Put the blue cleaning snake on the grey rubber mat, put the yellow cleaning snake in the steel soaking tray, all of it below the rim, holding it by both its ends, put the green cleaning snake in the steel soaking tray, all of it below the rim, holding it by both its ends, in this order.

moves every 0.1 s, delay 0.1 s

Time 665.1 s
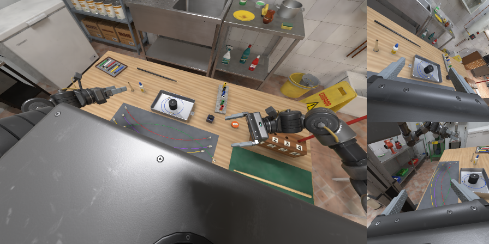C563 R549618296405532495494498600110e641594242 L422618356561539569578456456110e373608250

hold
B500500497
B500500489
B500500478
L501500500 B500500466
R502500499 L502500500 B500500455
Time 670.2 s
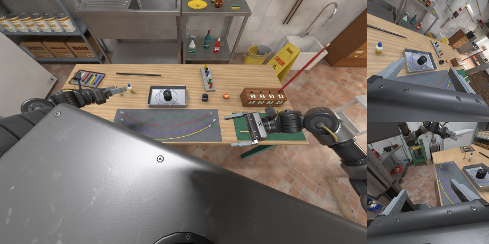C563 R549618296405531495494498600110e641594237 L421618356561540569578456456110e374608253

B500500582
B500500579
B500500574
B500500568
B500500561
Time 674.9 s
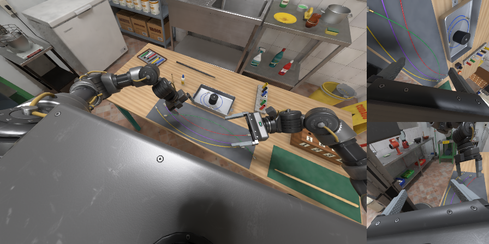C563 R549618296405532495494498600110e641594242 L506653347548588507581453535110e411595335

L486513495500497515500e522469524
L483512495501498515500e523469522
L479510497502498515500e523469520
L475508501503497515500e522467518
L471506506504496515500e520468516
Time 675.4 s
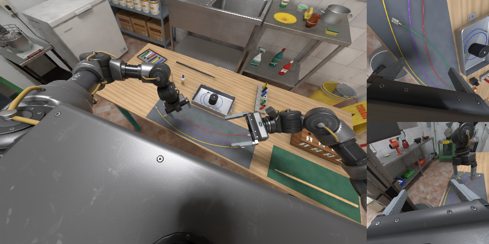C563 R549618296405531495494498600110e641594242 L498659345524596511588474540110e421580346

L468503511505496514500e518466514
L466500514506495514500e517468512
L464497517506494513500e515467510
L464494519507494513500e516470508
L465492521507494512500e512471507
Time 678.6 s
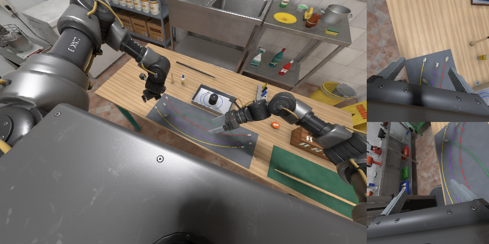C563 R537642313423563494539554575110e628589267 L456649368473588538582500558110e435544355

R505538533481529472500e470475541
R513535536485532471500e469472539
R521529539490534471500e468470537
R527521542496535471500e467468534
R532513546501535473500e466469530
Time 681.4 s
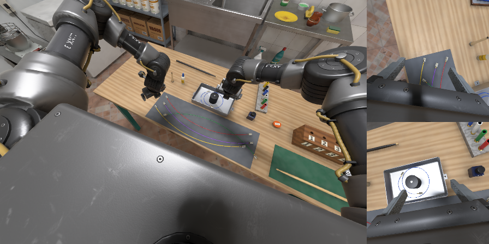C563 R569645368523587544588500453110e589549303 L456645368473588538582499558110e435539355

Re502504500 L500498500e498503499
Re503506499 Le497505498
Re503505499 Le497504498
Re502506499 Le497505498
Re502504499 Le497504497
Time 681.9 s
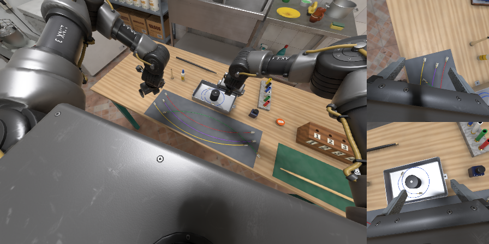C563 R569637368523587544588500453110e591544302 L456637368473588538582500558110e434533354

Re502506499 Le497505497
Re502506499 Le497505496
Re502506498 Le496505496
Re501507498 Le496505495
Re502507498 Le496506495
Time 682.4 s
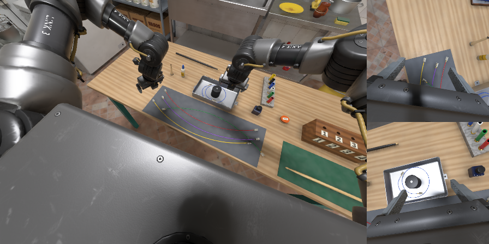C563 R568627368523587544588500453110e592537302 L456627368473588538582500558110e432525353

Re501507498 Le496505495
Re501506497 Le496506495
Re501507497 Le496506495
R500499500e501507497 Le496506495
Re500507497 Le496505494
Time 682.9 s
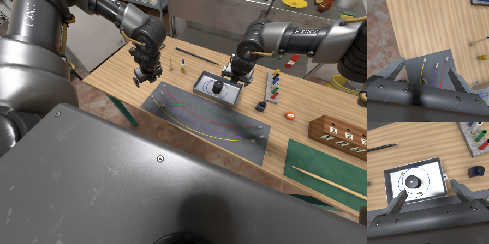C563 R569616368523587544588500453110e593529300 L456616368473588538582500558110e429518350

Re500507497 Le496506494
Re500507497 Le496506494
Re500506497 Le496505493
Re499507496 Le496506493
Re499508496 Le496507492
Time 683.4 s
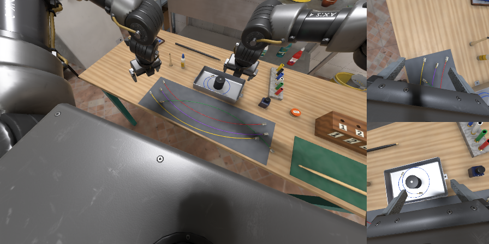C563 R568606368523587544588500453110e593523299 L456607368473588538582500558110e427510347

Re499508496 Le495508492
R500500500e499509496 Le495509492
Re499509496 Le496508491
Re499509496 L500500500e496509492
Re499508496 Le496509492
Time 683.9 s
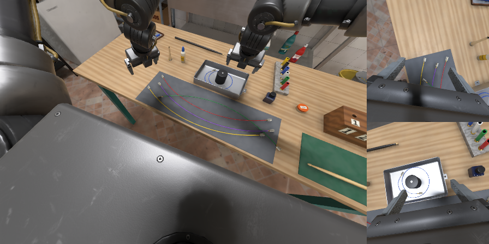C563 R569595368523587544588500453110e593516297 L456595368473588538582500558110e424503343

Re498508496 Le496508491
Re498509495 Le497506490
Re498508496 L500500500e499505491
R500500500e498507497 Le499505493
Re498505498 Le500504495
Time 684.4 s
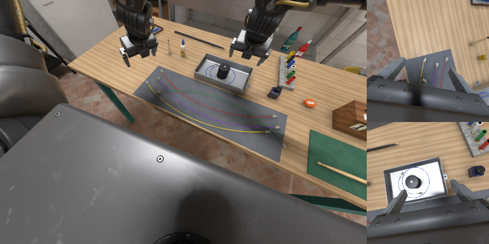C563 R569585368523587544588500453110e592510295 L456586368473588538582500558110e422496339

Re499505498 Le499503495
L500501500
Re499503498 Le500503497
hold
hold
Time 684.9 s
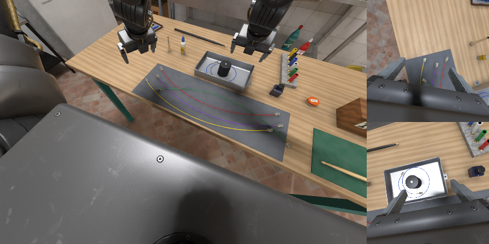C563 R568581368523587544588500453110e591508294 L456582368473588538582500558110e422493337

hold
R500501500
hold
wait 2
R500503500500500500495
R501505502500500500480e497500500
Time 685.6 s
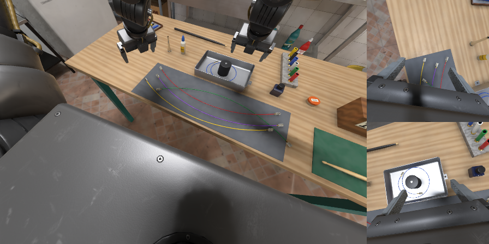C563 R568581368523587544588500453110e591508294 L456581368473588538582500558110e422493336

R502510504
R503513506499501500460
R504518508498501501473
R505520510498501501466 L500500500
R506522510
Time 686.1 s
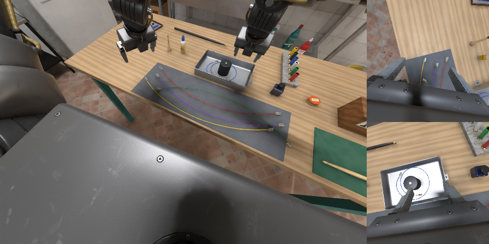C563 R569586371523587543588500452069e590510295 L456581368473588538582500558110e422493336

R505523510499501500474
R505524510499501500500
R504526511498501501487
R505532511498501501500
R505536510498501501500
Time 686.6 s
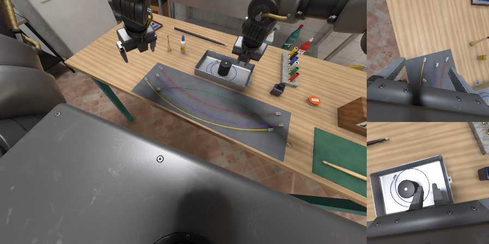C563 R572597376523589540587499451021e588519299 L456581368473588538582500558110e422493336

R505540508498500501500
R504539507
R503534505499500501500
R501526503
R500516501
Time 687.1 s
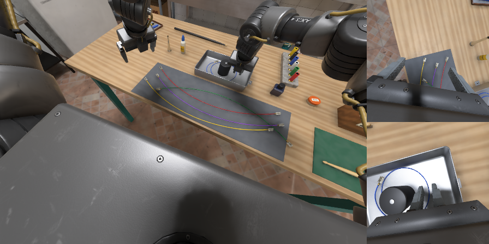C563 R574615380522590537587499451021e585532303 L456581368473588538582500558110e422493336

R500509500
hold
hold
hold
R500506499499500500480
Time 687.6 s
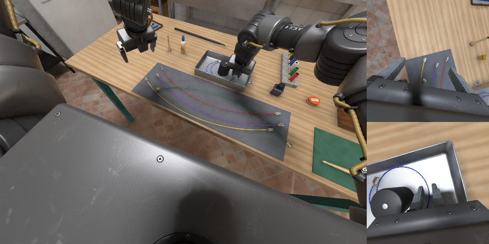C563 R574619381522590537587500450021e585535304 L456581368473588538582499558110e422493337

hold
hold
R502506500
R503506500
hold
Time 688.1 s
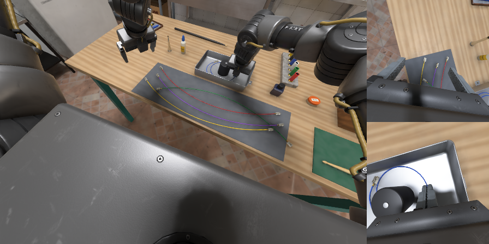C563 R574619380521590537587500450002e585535304 L456581368473588538582499558110e422493337

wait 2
R503503500
R503499500
R502493500500499500500
R501486500500498500500 L501500500
R498479500501495499500
R495474501500492499500
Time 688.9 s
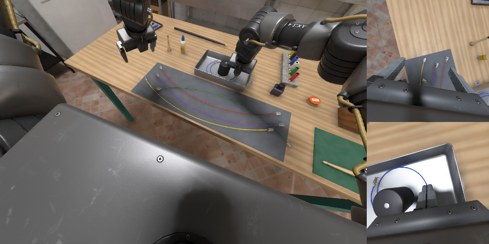C563 R574616380521591537587500451002e585533303 L456581368473588538582500558110e421493336

R493471502500489500500 L499500500
R492468503500486500500e505473493
R491465503500482500500
R489461504500479500500
R488457504500476501500
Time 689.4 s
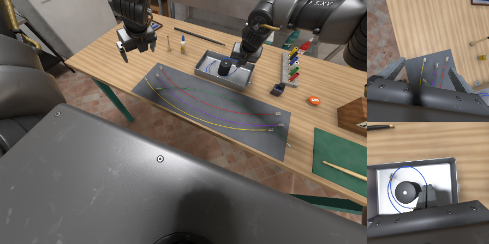C563 R571603381514590541595499470002e588522300 L456581368473588538582500558110e421493336

R488456503499473500500
R487453503499471500500
R486452502499470500500
R486449502500470501500
R486447500500470501500
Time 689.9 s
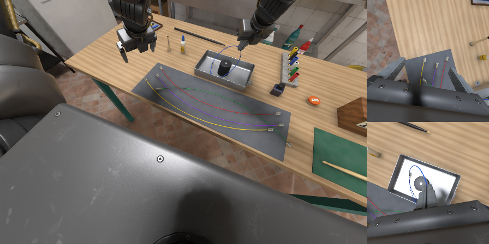C563 R565581383495591542599499514002e590510295 L456581368473588538582500558110e421493336

R487448497500472500500 L501500500
R485451492500473500500
R483457487499474500500
R481462481499475500500
R479469476500477500500
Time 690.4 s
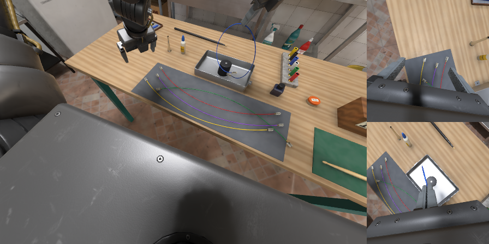C563 R558557380476591535582499558002e584498291 L456581368473588538582500558110e422493336

R478476472500480501500
R478484470500482501500 L500499499
R478490470499484500500
R479497470499487500500
R481501471499490500500
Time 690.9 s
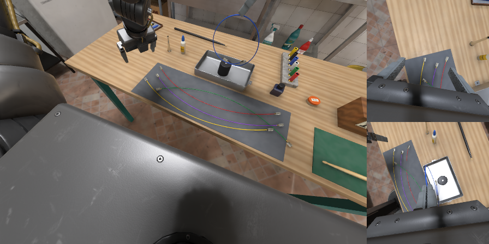C563 R547546368466591525558499581002e586489284 L456581368473588538582500558110e422493336

R485504474500493500500
R488504478500494500500
R491504484500496501500
R493502489500497501500
hold
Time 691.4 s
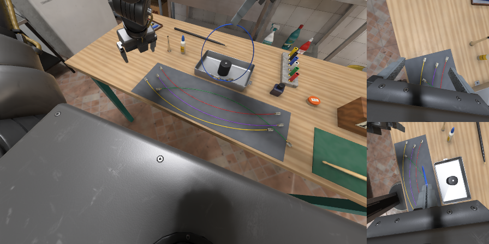C563 R540547356463591520547499588002e592486280 L456581368473588538582500558110e422493336

R498500498
hold
hold
hold
hold
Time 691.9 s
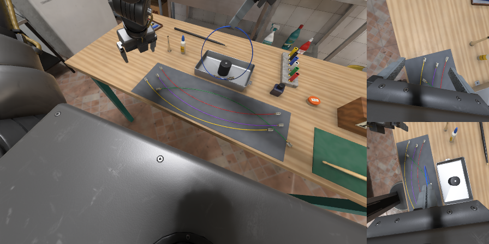C563 R539548355463591520546500589002e593486279 L456581368473588538582500558110e422493336

hold
hold
hold
hold
R498502496
R495505492
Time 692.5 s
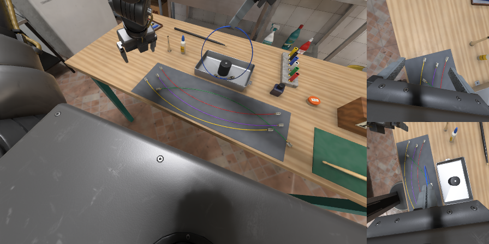C563 R539548355463591520546500589002e593486279 L456581368473588538582500558110e422493336

R491510486
R487514480
R481519473
R477523467
R475530464499499500500e507506501
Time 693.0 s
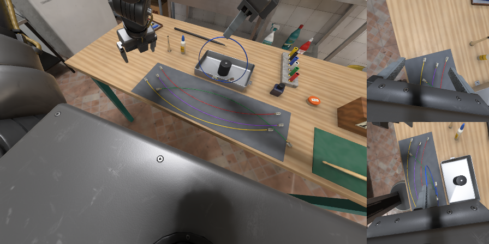C563 R534553347463591520546500589002e597487279 L456581368473588538582500558110e422493336

R476535465
R481540473
R487542483
R496545497
R503546509
